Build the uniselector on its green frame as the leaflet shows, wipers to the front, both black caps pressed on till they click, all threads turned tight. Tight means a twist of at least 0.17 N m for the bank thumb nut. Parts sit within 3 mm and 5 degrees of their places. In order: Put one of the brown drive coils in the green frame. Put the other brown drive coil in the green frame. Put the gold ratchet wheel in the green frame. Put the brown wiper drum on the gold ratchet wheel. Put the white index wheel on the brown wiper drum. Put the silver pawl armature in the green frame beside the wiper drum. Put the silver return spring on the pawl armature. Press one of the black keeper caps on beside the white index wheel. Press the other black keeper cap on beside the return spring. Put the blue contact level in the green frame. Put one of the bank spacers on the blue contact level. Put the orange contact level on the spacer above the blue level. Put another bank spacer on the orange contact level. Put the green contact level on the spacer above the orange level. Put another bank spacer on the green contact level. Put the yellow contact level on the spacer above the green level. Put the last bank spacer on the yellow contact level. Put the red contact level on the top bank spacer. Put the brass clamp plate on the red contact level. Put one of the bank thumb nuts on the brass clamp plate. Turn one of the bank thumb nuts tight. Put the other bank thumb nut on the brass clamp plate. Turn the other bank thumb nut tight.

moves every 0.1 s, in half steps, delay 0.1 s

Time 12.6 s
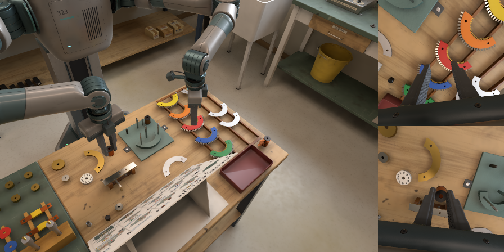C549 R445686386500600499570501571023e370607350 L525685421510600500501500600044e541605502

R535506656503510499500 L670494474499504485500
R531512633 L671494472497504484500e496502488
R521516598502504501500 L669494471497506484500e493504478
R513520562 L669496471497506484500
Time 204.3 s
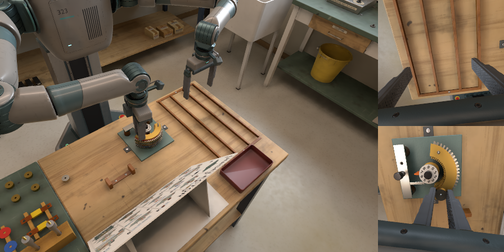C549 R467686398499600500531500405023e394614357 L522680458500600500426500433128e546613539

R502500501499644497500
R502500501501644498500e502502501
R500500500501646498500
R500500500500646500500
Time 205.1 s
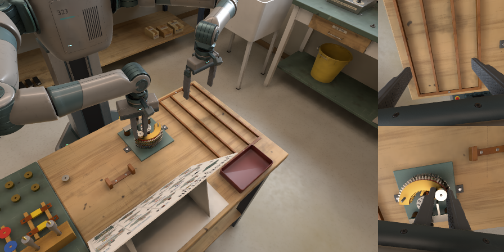C549 R468686398500600500402500478023e394615357 L522680458500600500426500433128e546613539

R498500499500646500500
R498500499500638500500
R498500499500598500500
R498500499500554500500
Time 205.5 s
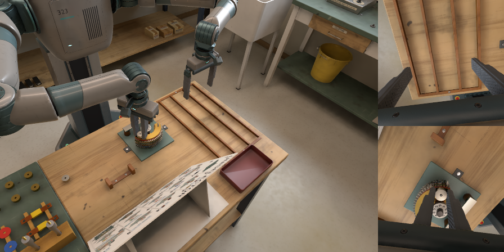C549 R468686398500600500417500556023e394615357 L522680458500600500426500433128e546613539

hold
hold
hold
hold
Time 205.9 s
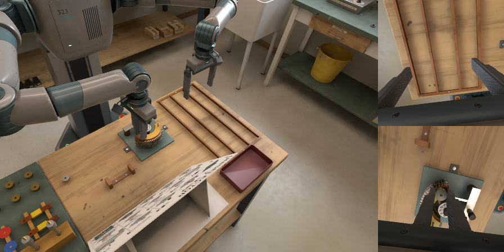C549 R468686398500600500426500568023e394615357 L522680458500600500426500433128e546613539

R498500499500454500511
R498500499500406500500
R498500499500370500500
R497498501500358500500e504492501
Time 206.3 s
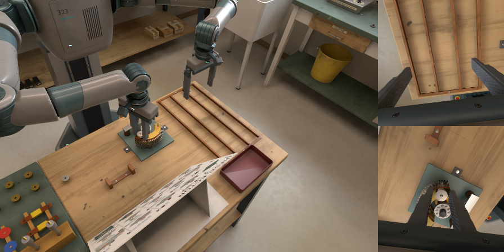C549 R468687398500600500406500533034e394616357 L522680458500600500426500433128e546613539

R497498501501356498500
R497498501501356498500
R496498500501356498500
R498498499500356500500
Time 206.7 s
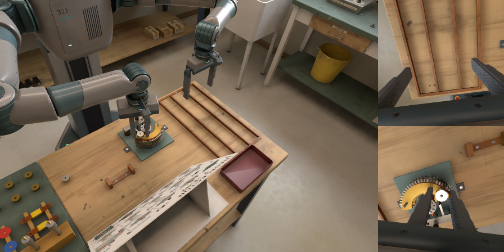C549 R468687398500600500412500452034e394615357 L522680458500600500426500433128e546613539

R498498499498354499500
R498498499500354500500
R497498501500354500500
R497498501500356500500e502498501
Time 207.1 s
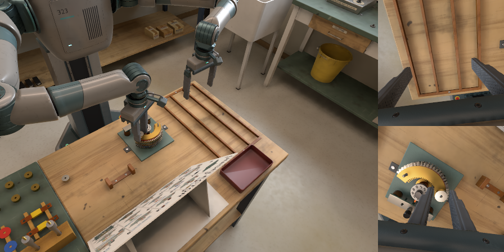C549 R468687398500600500477500403034e394615357 L522680458500600500426500433128e546613539

R497498501500356500500
R497498501500356500500
R497498501500356500500
R497498501500356500500
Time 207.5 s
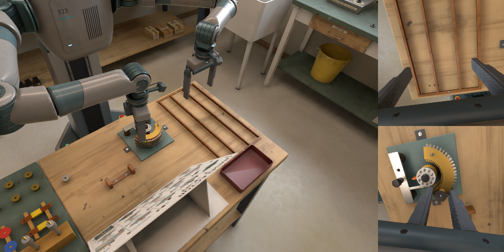C549 R468687398500600499556500417034e394614357 L522680458500600500426500433128e546613539

R498498499500356500500e501496498
R496498499502354501500
R496498499502354501500
R497498501500354500500
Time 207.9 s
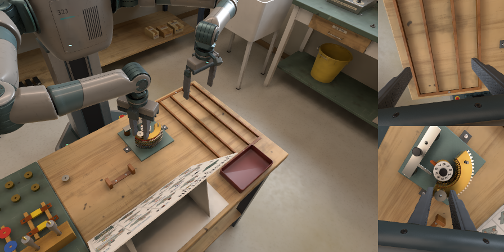C549 R468687398500600500599500487034e394614357 L522680458500600500426500433128e546613539

R497498501500356500500
R497498501500356500500
R497500501500356500500e503498499
R497500501500356500500
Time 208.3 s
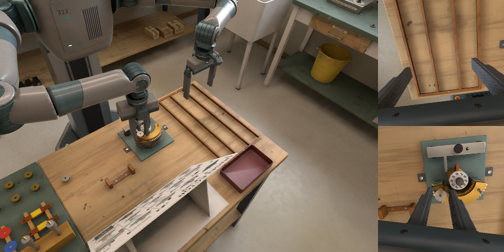C549 R468687398500600500576500565034e394614357 L522680458500600500426500433128e546613539

R498498499500356500500
R498498499500354500500
R498498499500354500500
R496498500500362500482
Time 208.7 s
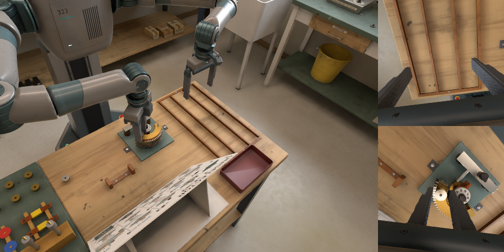C549 R468687398500600500503500600034e394613357 L522680458500600500426500433128e546613539

R496498500500402500500
hold
hold
R498498499500502500492
